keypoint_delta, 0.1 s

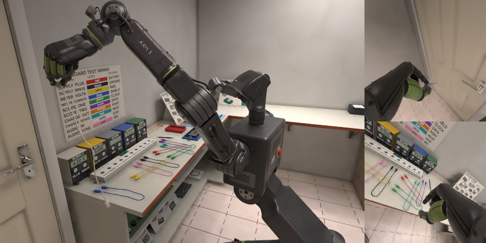R 83 410 1297, 0 100 0, -82 0 58, 10, tips 15 29 125, 16 64 126, 6 44 75, -10 40 66, -21 39 59. L -325 83 597, -43 88 20, 68 17 71, 1, tips 15 -34 124, 16 -57 126, 6 -44 65, -10 -42 57, -22 -41 52. Base. Camera 665, -1 32 95, 100 2 0

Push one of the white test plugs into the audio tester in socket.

R500500499503500498495500503t500500500i499500500m500500500l500500500 L499500499498500497504502503t500493498i501508497m500500500r500501500l500500500 B497506500
